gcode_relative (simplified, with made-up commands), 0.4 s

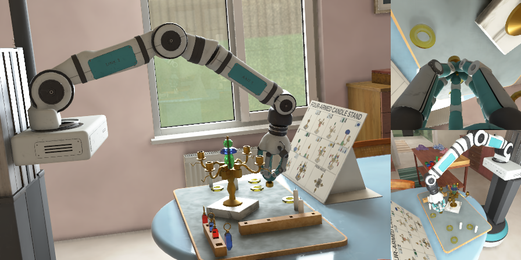R 683 177 100, -19 15 -97, -61 76 24, 3, tips 0 -9 146, 9 -2 147, 6 8 147, -6 8 148, -9 -3 148. Base. Camera 434 -1369 543, 1 99 -17, 100 -3 -9

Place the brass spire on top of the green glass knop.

G91 G1 X-28.0 Y-33.6 Z71.4 A-0.6 B-0.9 C15.7 S0.0
M100 (thumb) 0.0 1.0 -0.5
M100 (index) -1.8 0.7 -1.7
M100 (middle) -1.1 -2.1 -1.1
M100 (ring) 0.2 -0.9 -0.3
M100 (little) 1.0 0.5 -0.5
